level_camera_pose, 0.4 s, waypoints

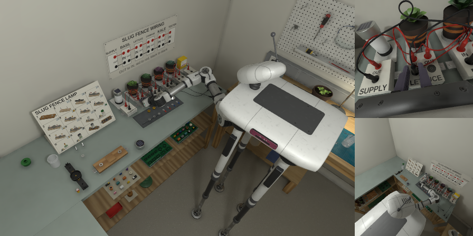R -148 1260 1239, -60 57 57, 69 0 72, 22. Base. Camera 2166, 7 76 65, 100 -9 0
R463815560440557557569500572022 B500500500

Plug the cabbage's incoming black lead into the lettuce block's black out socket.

R464815559440557557569500572024
